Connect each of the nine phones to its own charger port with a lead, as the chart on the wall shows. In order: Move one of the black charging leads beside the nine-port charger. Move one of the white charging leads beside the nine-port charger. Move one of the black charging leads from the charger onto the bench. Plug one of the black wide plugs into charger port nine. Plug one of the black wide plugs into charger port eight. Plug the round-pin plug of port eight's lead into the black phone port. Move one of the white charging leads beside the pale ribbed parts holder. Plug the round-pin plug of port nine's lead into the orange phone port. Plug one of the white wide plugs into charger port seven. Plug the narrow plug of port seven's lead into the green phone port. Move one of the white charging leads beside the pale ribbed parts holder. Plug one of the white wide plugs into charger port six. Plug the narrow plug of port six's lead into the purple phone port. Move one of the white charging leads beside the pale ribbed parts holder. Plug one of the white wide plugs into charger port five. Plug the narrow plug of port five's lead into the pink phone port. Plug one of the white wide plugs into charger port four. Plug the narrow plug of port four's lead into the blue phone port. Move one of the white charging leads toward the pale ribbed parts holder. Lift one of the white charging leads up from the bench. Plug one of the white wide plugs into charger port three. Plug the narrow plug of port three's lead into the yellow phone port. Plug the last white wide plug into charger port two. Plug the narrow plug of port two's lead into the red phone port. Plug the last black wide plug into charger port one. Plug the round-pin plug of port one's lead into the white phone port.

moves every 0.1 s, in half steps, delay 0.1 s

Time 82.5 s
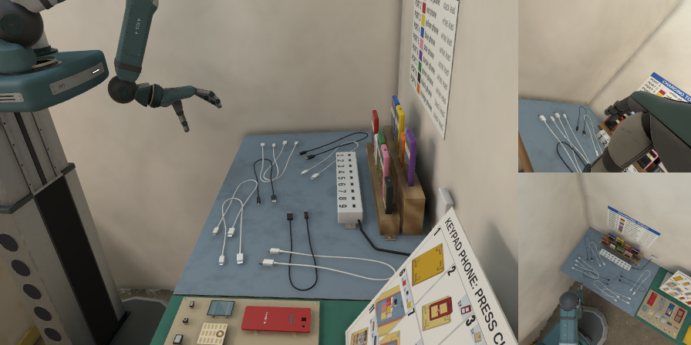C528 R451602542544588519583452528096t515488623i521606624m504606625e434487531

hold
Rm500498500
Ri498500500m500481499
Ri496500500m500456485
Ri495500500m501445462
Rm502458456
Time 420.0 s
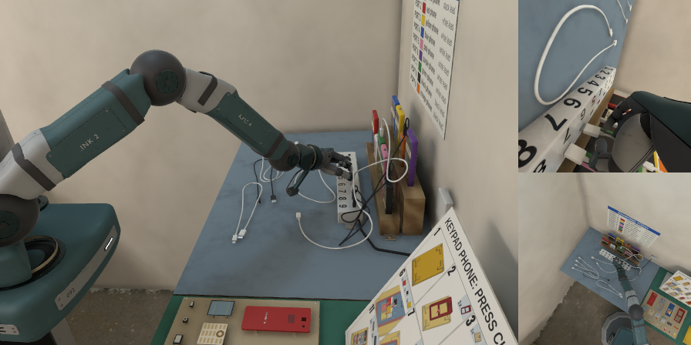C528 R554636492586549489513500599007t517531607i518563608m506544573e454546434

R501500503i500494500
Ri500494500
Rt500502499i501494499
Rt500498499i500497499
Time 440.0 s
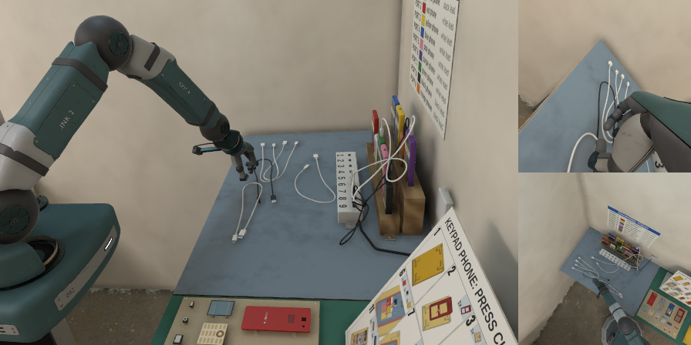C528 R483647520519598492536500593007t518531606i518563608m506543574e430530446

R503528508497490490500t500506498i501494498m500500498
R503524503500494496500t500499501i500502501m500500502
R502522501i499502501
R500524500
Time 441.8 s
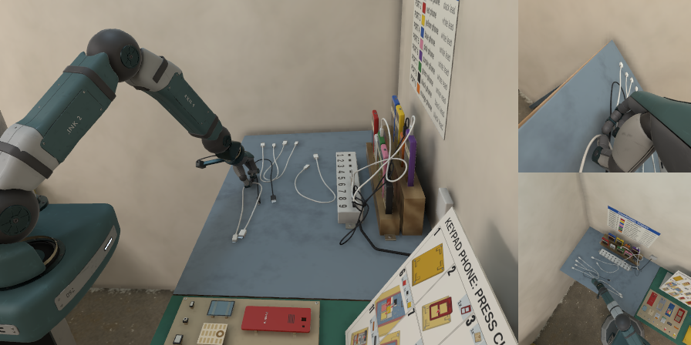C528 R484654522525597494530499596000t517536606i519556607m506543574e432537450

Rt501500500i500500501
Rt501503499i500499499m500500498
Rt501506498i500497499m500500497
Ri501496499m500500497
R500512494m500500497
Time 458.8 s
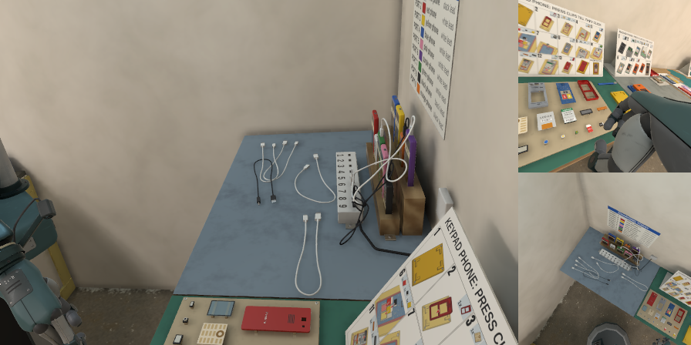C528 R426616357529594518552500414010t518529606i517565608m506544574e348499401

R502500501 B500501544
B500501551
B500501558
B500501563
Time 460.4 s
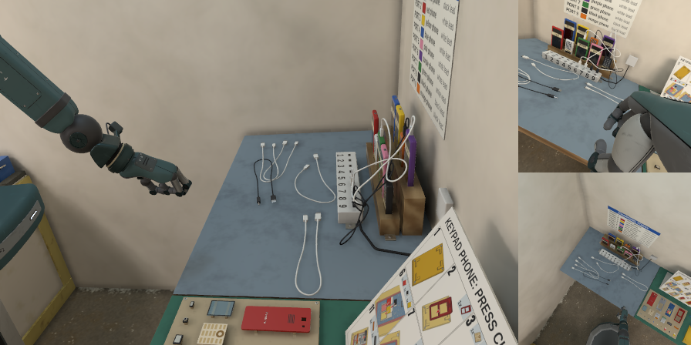C528 R441616455506594534598500480010t518529606i517565608m506544574e356499426

B499501581
B499501577
B499501572
B499501568
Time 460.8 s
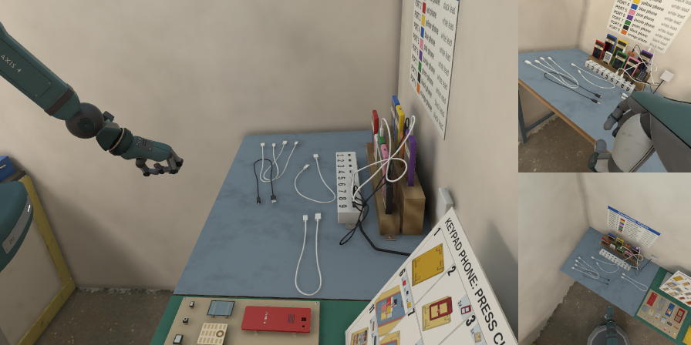C528 R431616481498594534600500503010t518529606i518565608m506544574e355499433

B499501562
B499501556
B499501549
B499501542
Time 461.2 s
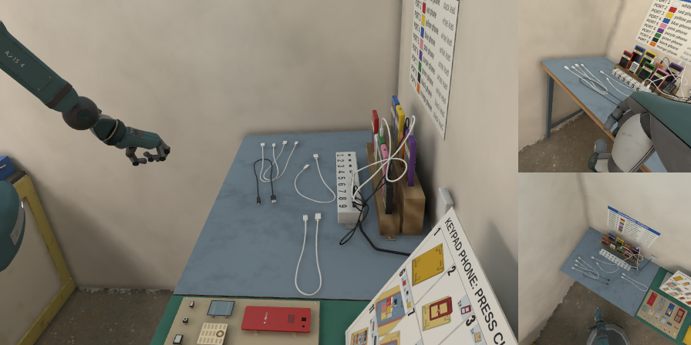C528 R419616499493594534598500521010t518529606i517565608m506544574e352499439

R501500498 B499501535
B499501527
B499501519
B500502511
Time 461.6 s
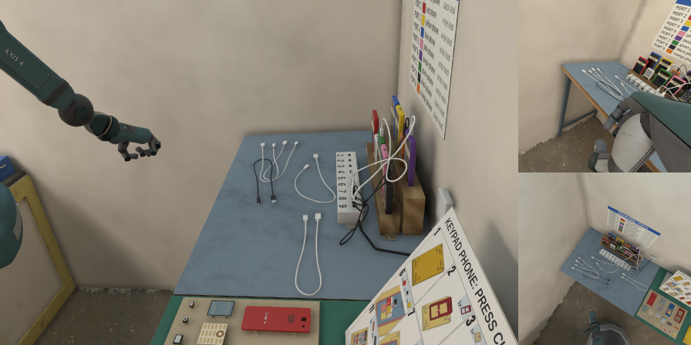C528 R412616507490594533596500529010t518529606i517565608m506544574e350499442

B501502503
R503500499 B505501491
B511501476
B519501460
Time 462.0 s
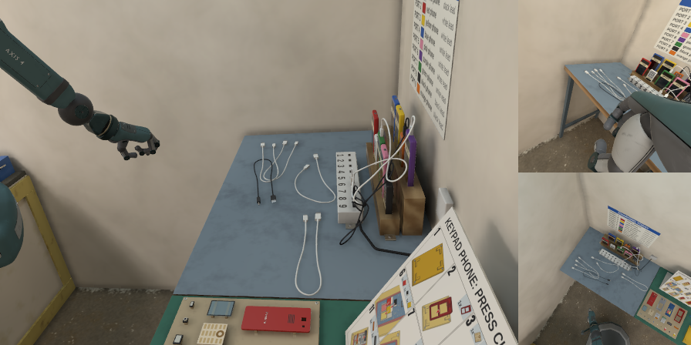C528 R412616508490594533595500530010t518529606i518565608m506544574e350499443

R504502502500500500500 B526500444
R503500499 B532499429
B537498416
B542497410
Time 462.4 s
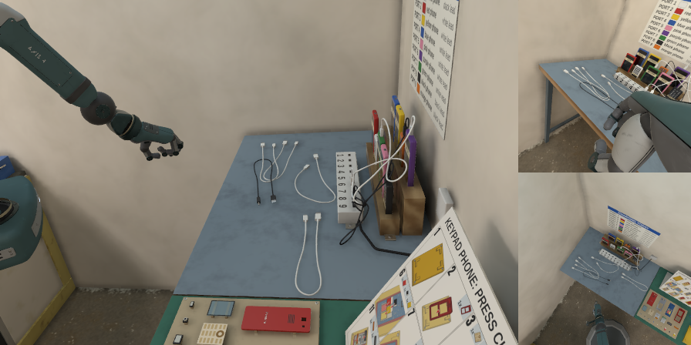C528 R432616501494594534598500518010t518529606i517565608m506544574e361499444

B545496406
R503502499 B546495405
B546495406
B544495411
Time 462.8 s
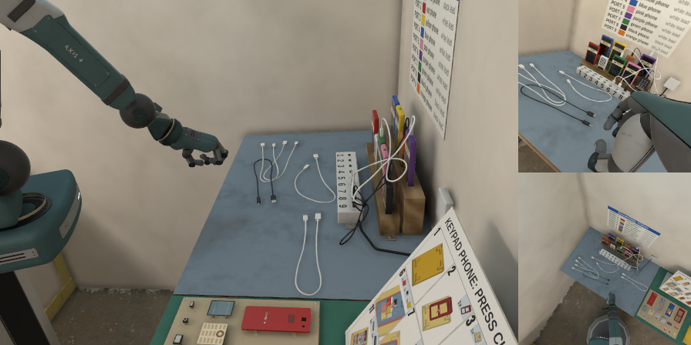C528 R464616481502594534600500494010t518529606i518565608m506544574e380499442

B542495417
B538496426
R498498499 B533496438
B526497449
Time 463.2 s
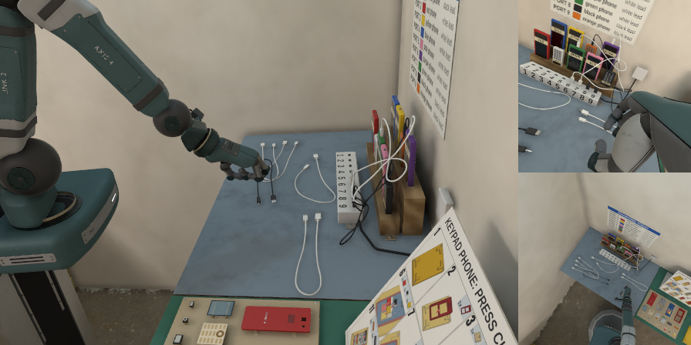C528 R488616457509594533596500473010t518529606i518565608m506544574e399499437

R497498501 B520497463
B513498478
hold
R497500501
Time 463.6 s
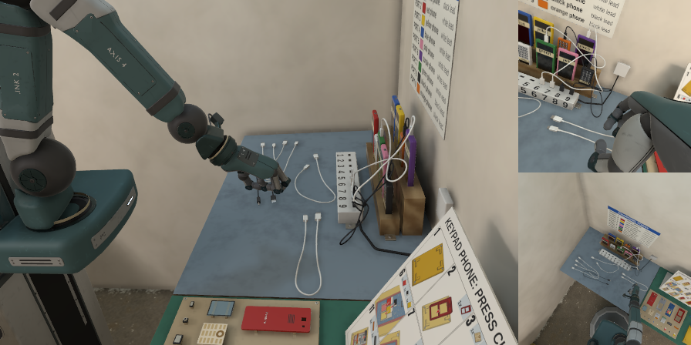C528 R497616445512594532593500464010t518529606i517565608m506544574e408499432

hold
R500500500
hold
hold
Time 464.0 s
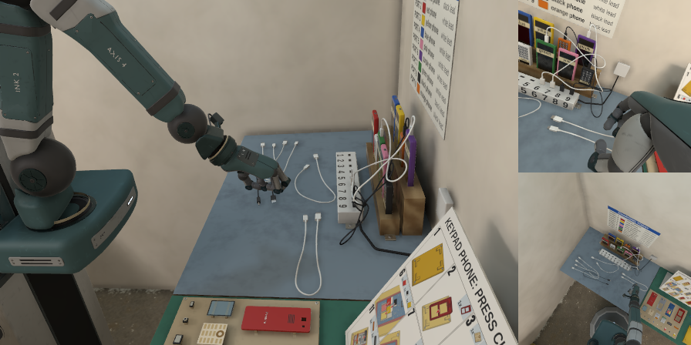C528 R497616445512594532593500464010t518529606i517565608m506544574e408499432

R500500504 B500500500
R508506523500494500500
R517514548500488500500
R529520577500482500500
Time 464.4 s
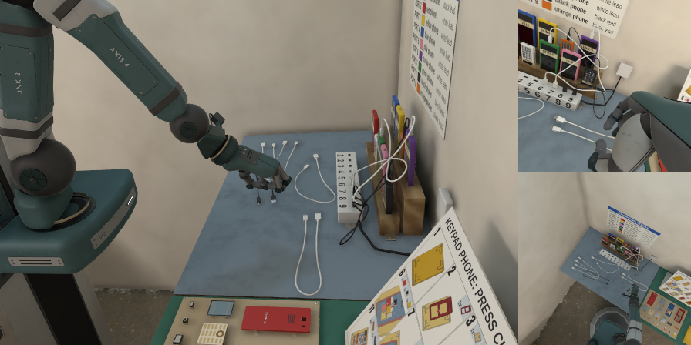C528 R497617447512594532594500465010t518529606i517565608m506544574e409499432

R534526596503478499500
R538528608503478499500
R539530616503478499500
R538530617503478499500
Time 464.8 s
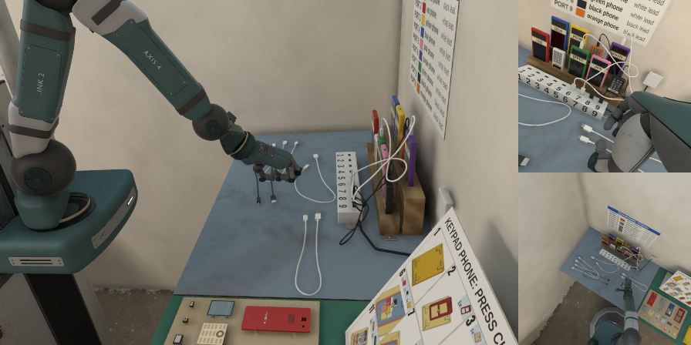C528 R505622467506594534598500481010t518529606i517565608m506544574e420503438

R538530617503478499500
R538530617503480499500
R538530617503482499500
R538530617503484499500
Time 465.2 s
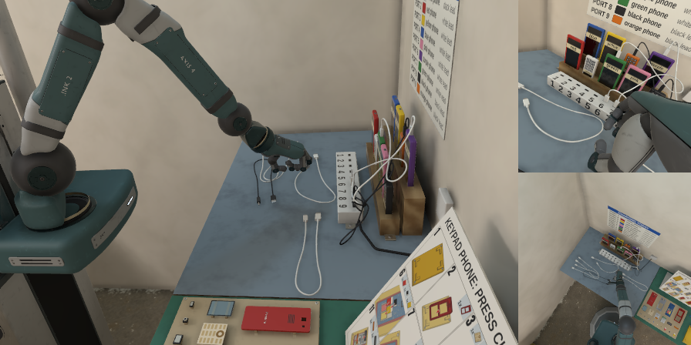C528 R513629490501594535600500495010t518529606i517565608m506544574e432510448

R538530617503484499500
R539530616503484499500
R539530616503486499500
R539530616503488499500
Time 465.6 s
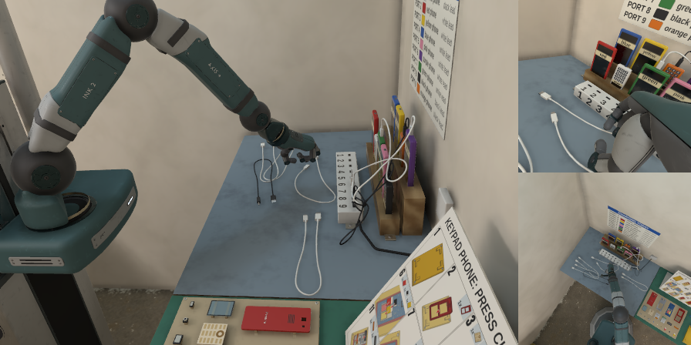C528 R521635514497593536600500507010t518529606i517565608m506544574e441520459

R538530613503488499500
R537528610503488499500
R536526606503490499500
R531522588503492499500
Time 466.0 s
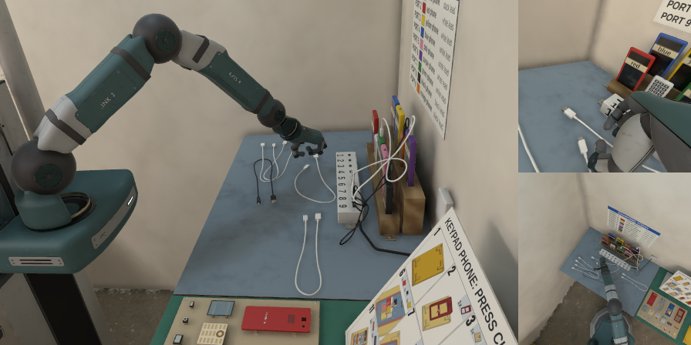C528 R528641537494593536599501515010t518529606i517565608m506544574e448534471

R524518568503494499500
R513508538
hold
hold
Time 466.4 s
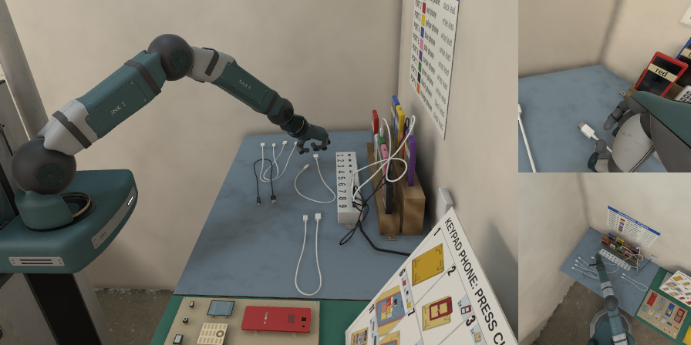C528 R532644549493593536598500519010t518529606i517565608m506544574e451546477

hold
R509512515t500497500i500503500
R515522528500498500500
R514530529
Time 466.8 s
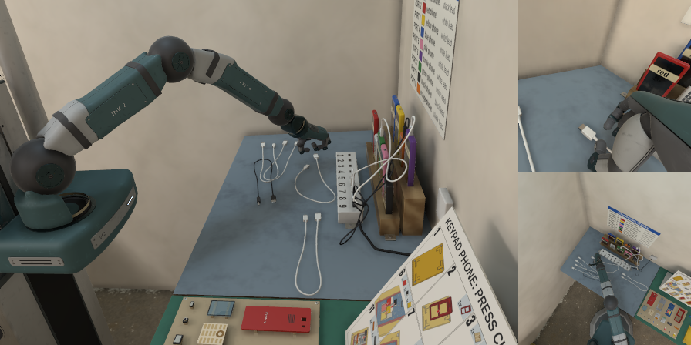C528 R533646550493593537598500519012t517528606i518566608m506544574e452547478

R511526522500498500500
R508522512
R504520506
R501520503
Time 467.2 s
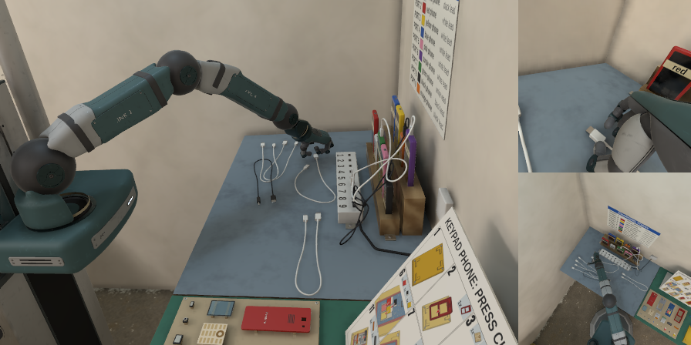C528 R536651554492593536598500520014t518527606i517568608m506544574e453555481

R500520500
R501512498
hold
hold
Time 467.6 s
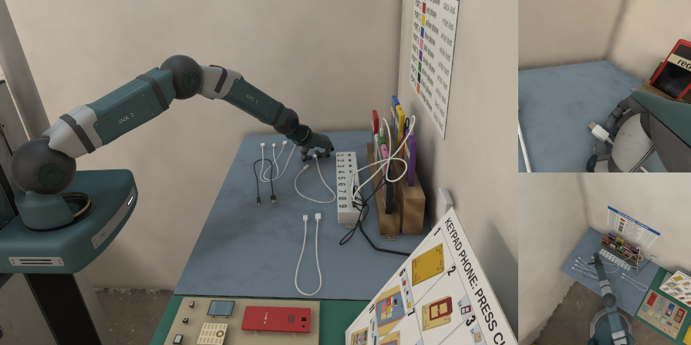C528 R536654555492593537598500520014t518526606i518568608m506544574e454558481

R500500500
Rt500505500i500495500
hold
Ri500495500
Ri501495500
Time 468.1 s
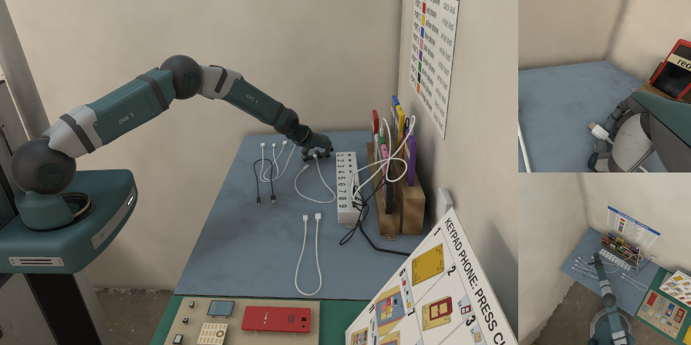C528 R536654555492593537598500520008t518530606i518564608m506544574e454558481

Rt500501500i501495500
Rt500501500i501494500
Rt500499500i500499499
Rt500502499i500497498m500500499
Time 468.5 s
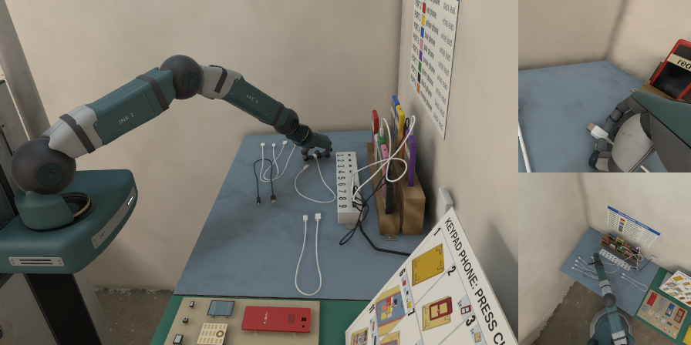C528 R536654555493593537598500520005t517531607i518559609m506544574e454558481

Rt501506497i501495496m500500497
Rt501508496i501493496
Rm500500497
R500492500t501508497i502491496m500500497
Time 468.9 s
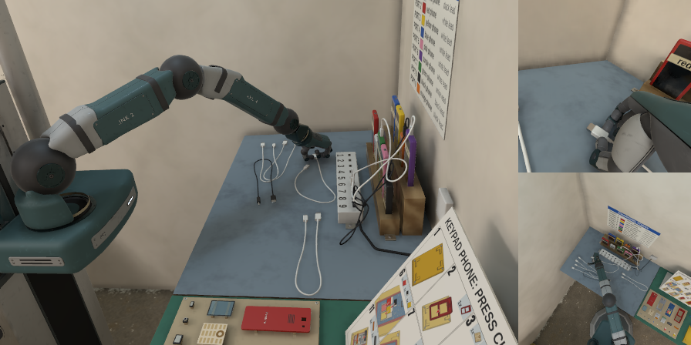C528 R536654555492593537598500520003t518533606i518559607m506544571e454558481

R500484500m500500497
R500476500m500500497
R500472500m500500497
R500462500
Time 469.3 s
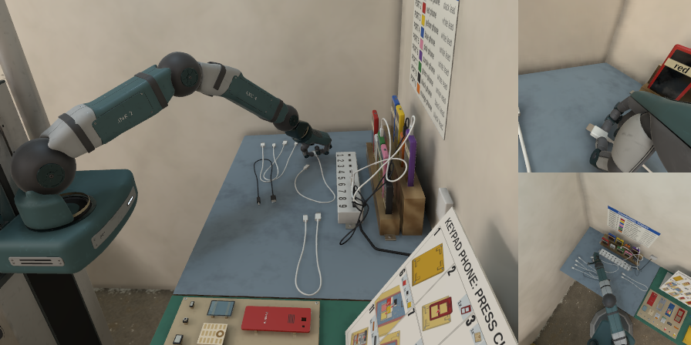C528 R536651555493593537598500520003t518533606i520559608m506544568e454556481

R498458499m500500497
R500468500
hold
Rm500501498
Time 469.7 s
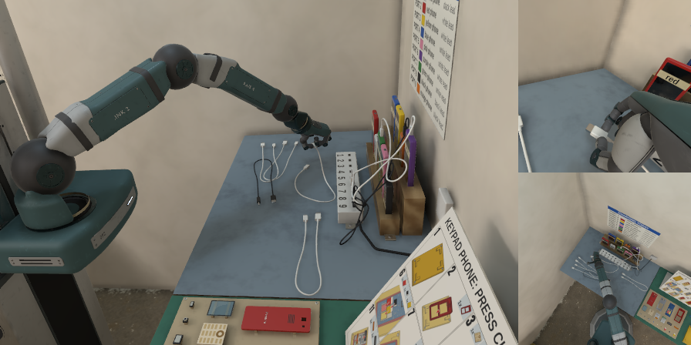C528 R536644555493593537598500520003t518533606i520559608m506544564e452551480

hold
R499498497t501509495i501489494
R501486492498494495500t502515491i502484490
R504476484494490489500t503518490i503482488
R509476473490484483500t502519489i503481488
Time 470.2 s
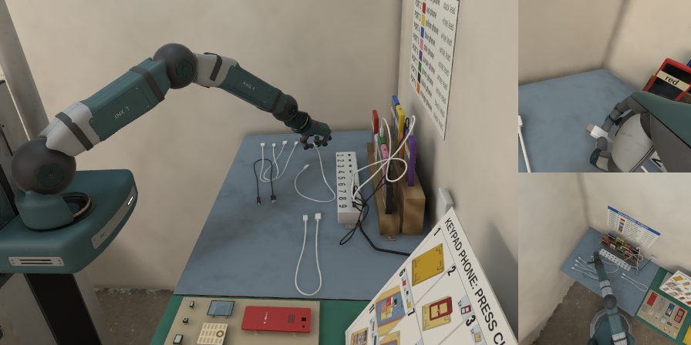C528 R536643554493593536598499521003t518533606i519559608m506545563e452550479

R511484468485478479500t503519489
R513490464481476477500
R512490466481476477500i504481487
R510490465482478475500
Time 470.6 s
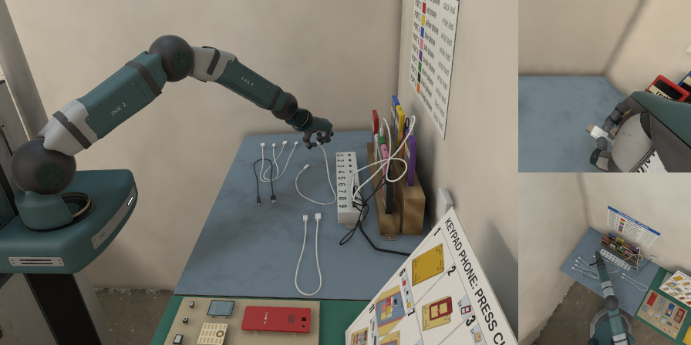C528 R538640548502596526593488535003t518533607i519559609m506545563e452546477

R510490465482478475500
R510490465480478475500
R509490467479478476500
R507490466479478476500
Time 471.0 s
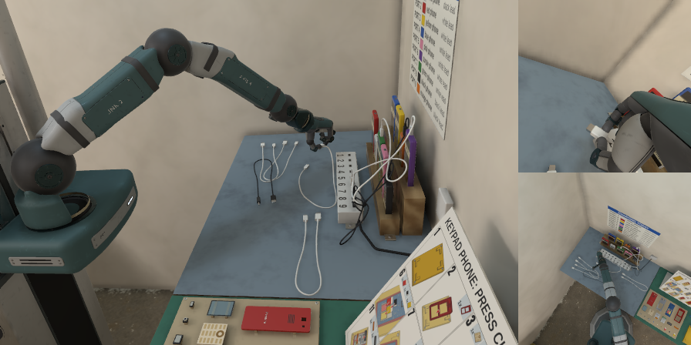C528 R541638540516598515583478552003t518533607i518559609m506545563e452542474

R507490466479480476500
R507490466479480476500
R507490466478480476500
R505492467478480476500
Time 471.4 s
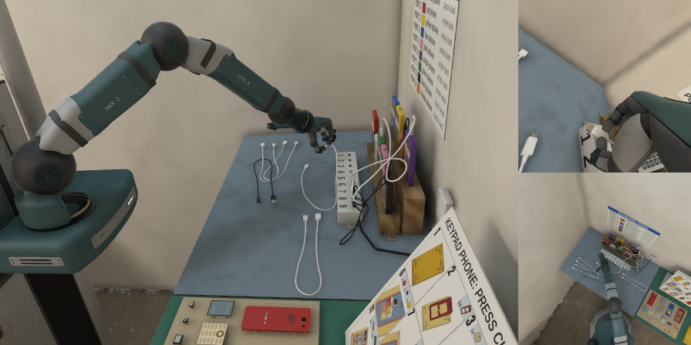C528 R543636533531595504570474567003t518533607i518559609m506545563e451538471

R505490467478482476500
R505492467478482476500
R505492467478482476500
R504492469478482476500
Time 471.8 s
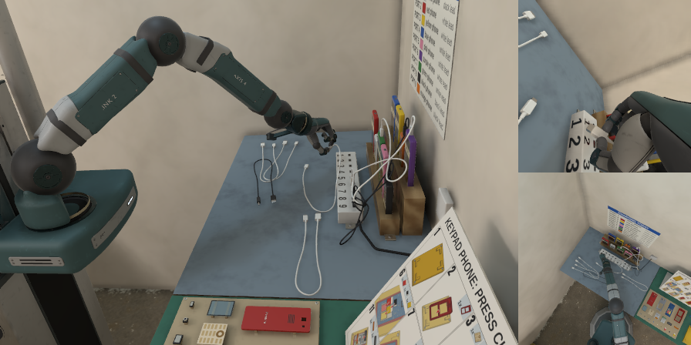C528 R545634526548588495555475580003t518533607i518559609m506545563e450535469

R504492469476484475500
R502494468476484475500
R502494468476484475500
R502494468476486475500
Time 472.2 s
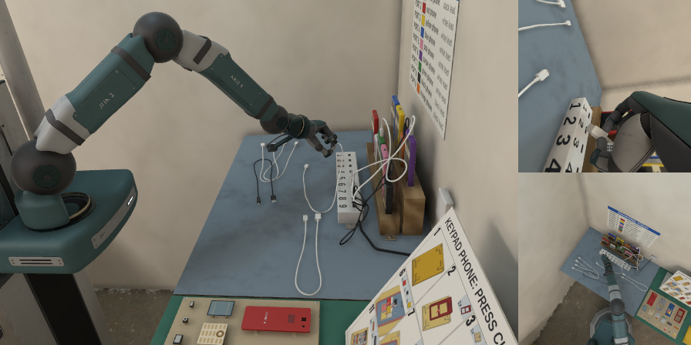C528 R546632520563576488540480589003t518533607i518559609m506545563e450533466

R502494468475486477500
R502496468473486476500
R502496468473486476500
R502496468474488474500
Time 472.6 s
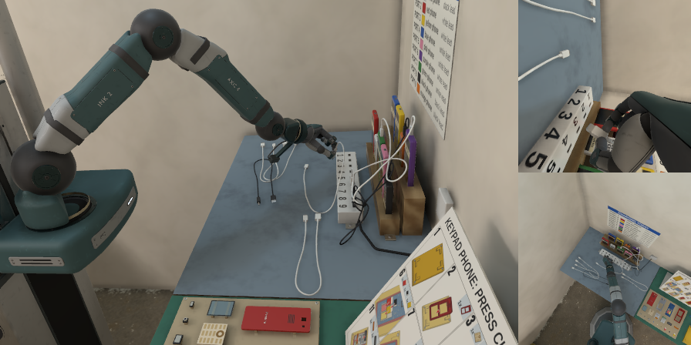C528 R547630513577561483528491596003t518533607i518559609m506545563e449531465

R500498468474488474500
R500498468473490476500
R505500467473490476500
R517508470478494480500
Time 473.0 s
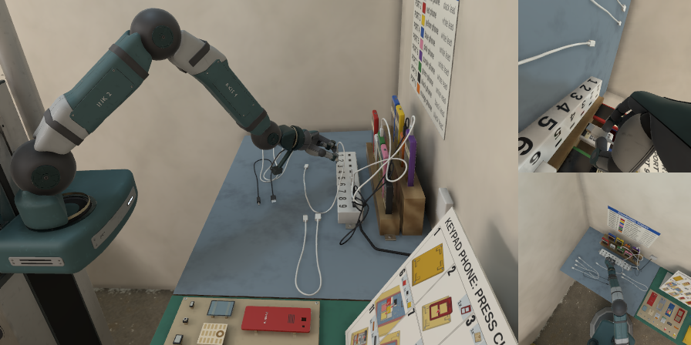C528 R547629507588543481519506598003t518533607i518559609m506545563e450531463

R530516475483498484500
R533522483
R530524491496502498500
R519524495
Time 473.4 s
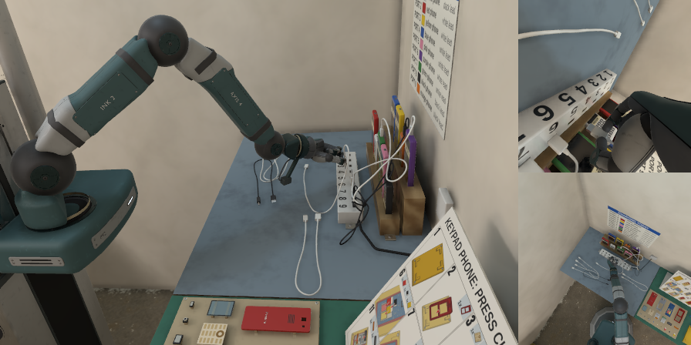C528 R552631502593530479517516597003t518533607i518559609m506545563e453535463

R510524497500502500500
R503516499
hold
hold
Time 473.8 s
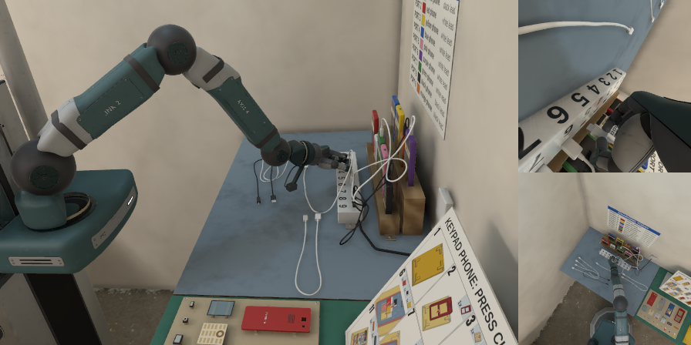C528 R555636501593531478518516597003t518533607i518559609m506545563e456539463

hold
R500500500500500500500
R500500500501500498500
R500504500499498491500
R499508502500498485500
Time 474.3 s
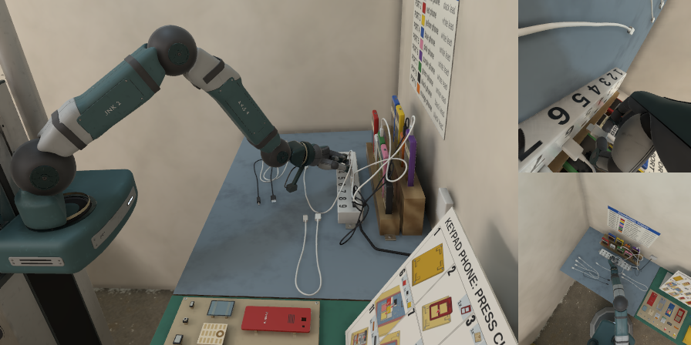C528 R555636501593530478518516597003t518533607i518559609m506545563e456540463

R499510502501498487500
R500510500
R501508498
R499510497501500498500
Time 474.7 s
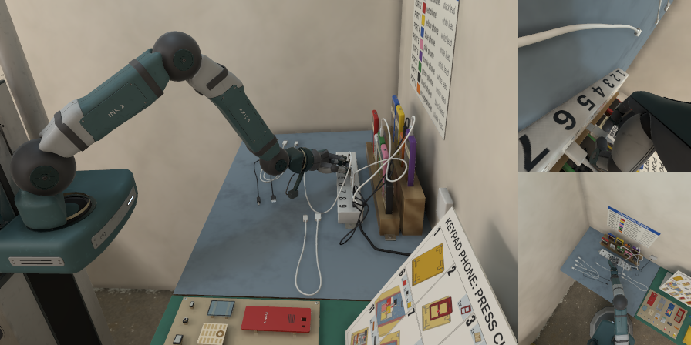C528 R555637502595523479518514597003t518533607i518559609m506545563e458543464

hold
hold
R500508500
hold
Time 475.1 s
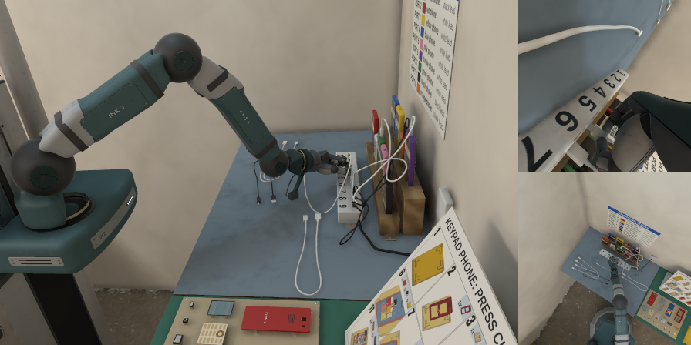C528 R555638502595522479518514597003t518533607i518559609m506545563e458544464

hold
R500502500
R500498500
R498496499
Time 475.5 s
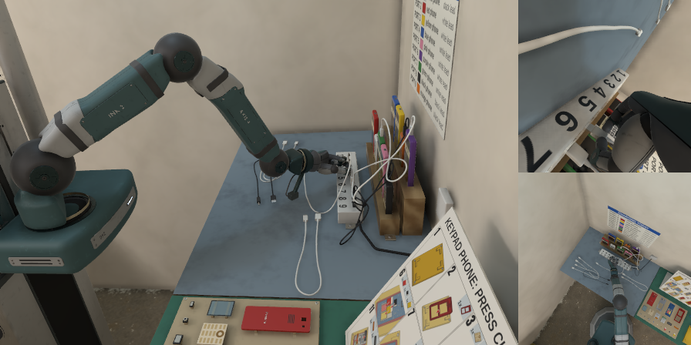C528 R555638502595522479518514597003t518533607i518559609m506545563e458544464

R496492498
R496496498
R499504497
R499510497
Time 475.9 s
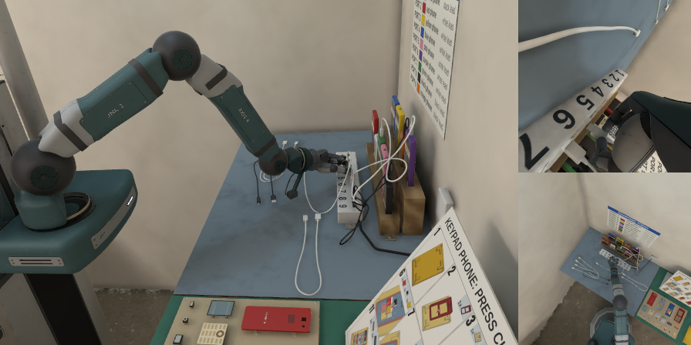C528 R554637501595522479518514597003t518533607i518559609m506545563e458543464

R501510498
hold
hold
R500504500
hold
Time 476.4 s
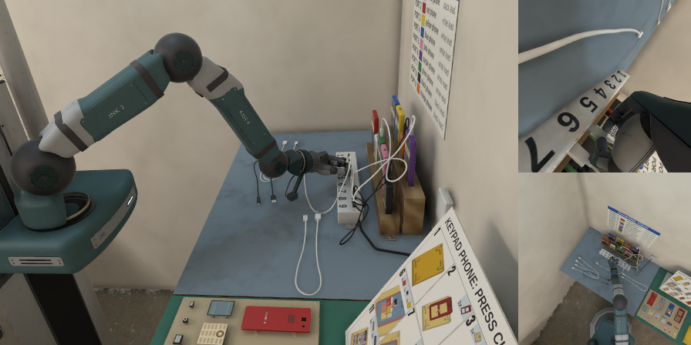C528 R554638501595522479518514597003t518533607i518559609m506545563e458544464

hold
hold
hold
hold
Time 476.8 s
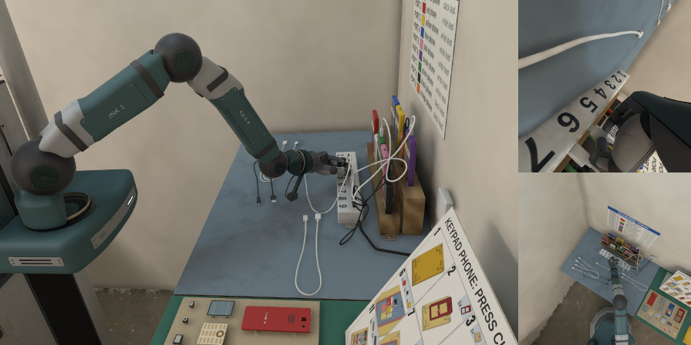C528 R554638501595522479518514597003t518533607i518559609m506545563e458544464

hold
hold
hold
hold
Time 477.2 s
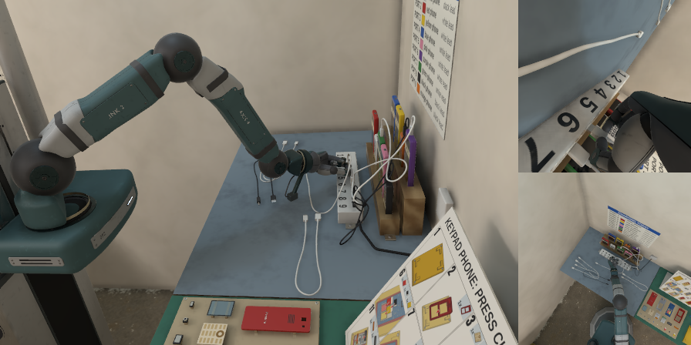C528 R554638501595522479518514597003t518533607i518559609m506545563e458544464

hold
R501506498
R501510498
R501512498
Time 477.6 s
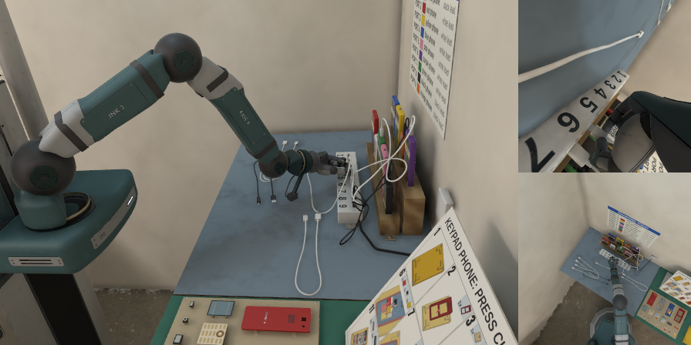C528 R554638501595522479518514597003t518533607i518559609m506545563e458544464

R499512497
R499514497
R499516497
hold
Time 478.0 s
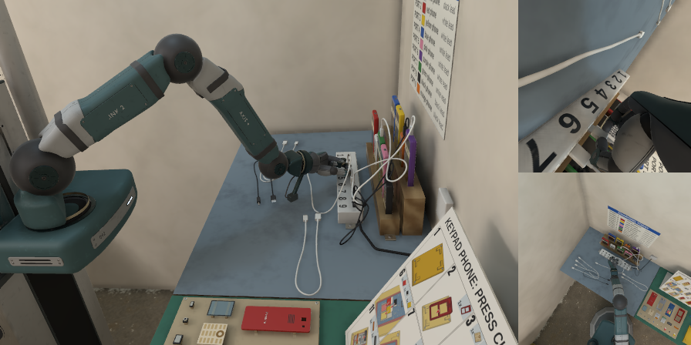C528 R554639501595522479518513597003t517533607i518559609m506545563e459544464

hold
hold
hold
hold
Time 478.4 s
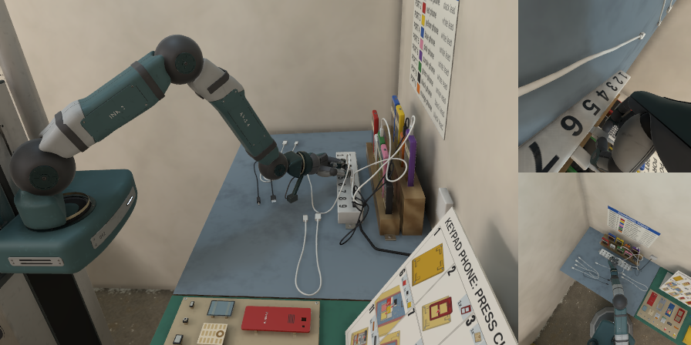C528 R554639501595522479518514597003t517533606i518559609m506545563e459545464

hold
hold
hold
R503508497
R506510496
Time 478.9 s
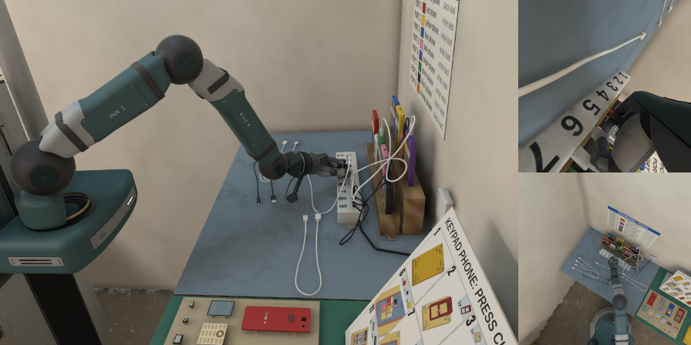C528 R554639501595522479518514597003t517533606i518559609m506545563e459545464

R507510494
R505512493
R502512494499500502500
R502512496t502518490
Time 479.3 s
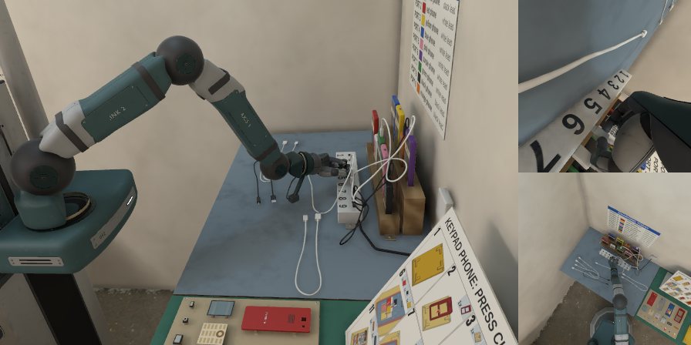C528 R555639501595522479519514597003t518534606i518559609m506545563e459545464

hold
hold
hold
hold
